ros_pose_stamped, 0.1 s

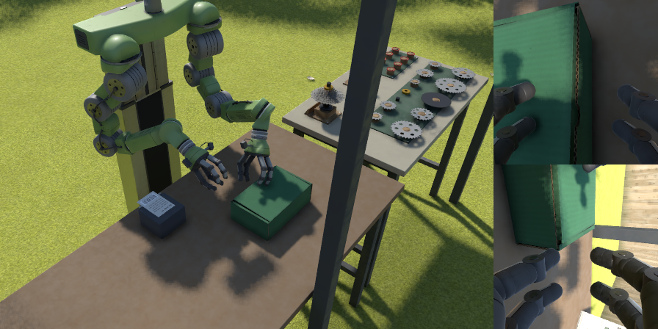R 458 -150 923, 90 0 -44, 44 0 90, 26, tips 18 -21 147, 18 21 146, -18 22 147, -18 -21 147. L 513 -25 878, 27 -53 -81, -95 0 -32, 73, tips 19 45 146, 18 -44 146, -18 -47 147, -18 44 146. Base. Camera 1311 -1050 2002, -49 60 -63, 77 64 1
right_pose: {position: {x: 0.4579, y: -0.1499, z: 0.9226}, orientation: {x: 0.600, y: 0.599, z: 0.373, w: 0.377}}
right_gripper: {position: 0.0263}
right_thumb: {thumb_x: 0.0182, thumb_y: -0.0213, thumb_z: 0.1466}
right_index: {index_x: 0.0184, index_y: 0.0210, index_z: 0.1463}
right_middle: {middle_x: -0.0184, middle_y: 0.0215, middle_z: 0.1470}
right_ring: {ring_x: -0.0184, ring_y: -0.0213, ring_z: 0.1467}
left_pose: {position: {x: 0.5126, y: -0.0255, z: 0.8784}, orientation: {x: 0.641, y: -0.702, z: 0.301, w: 0.081}}
left_gripper: {position: 0.0729}
left_thumb: {thumb_x: 0.0186, thumb_y: 0.0446, thumb_z: 0.1462}
left_index: {index_x: 0.0184, index_y: -0.0443, index_z: 0.1463}
left_middle: {middle_x: -0.0184, middle_y: -0.0467, middle_z: 0.1466}
left_ring: {ring_x: -0.0184, ring_y: 0.0441, ring_z: 0.1465}
base: {forward: 0.0000, left: 0.0000, turn_left: 0.000}

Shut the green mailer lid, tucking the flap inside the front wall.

right_pose: {position: {x: 0.4577, y: -0.1497, z: 0.9228}, orientation: {x: 0.600, y: 0.599, z: 0.374, w: 0.377}}
right_gripper: {position: 0.0266}
right_thumb: {thumb_x: 0.0182, thumb_y: -0.0209, thumb_z: 0.1466}
right_index: {index_x: 0.0184, index_y: 0.0211, index_z: 0.1463}
right_middle: {middle_x: -0.0184, middle_y: 0.0216, middle_z: 0.1470}
right_ring: {ring_x: -0.0184, ring_y: -0.0217, ring_z: 0.1469}
left_pose: {position: {x: 0.5111, y: -0.0256, z: 0.8718}, orientation: {x: 0.642, y: -0.701, z: 0.299, w: 0.085}}
left_gripper: {position: 0.0734}
left_thumb: {thumb_x: 0.0186, thumb_y: 0.0448, thumb_z: 0.1461}
left_index: {index_x: 0.0184, index_y: -0.0447, index_z: 0.1463}
left_middle: {middle_x: -0.0184, middle_y: -0.0387, middle_z: 0.1467}
left_ring: {ring_x: -0.0184, ring_y: 0.0445, ring_z: 0.1465}
base: {forward: -0.0001, left: 0.0000, turn_left: 0.000}
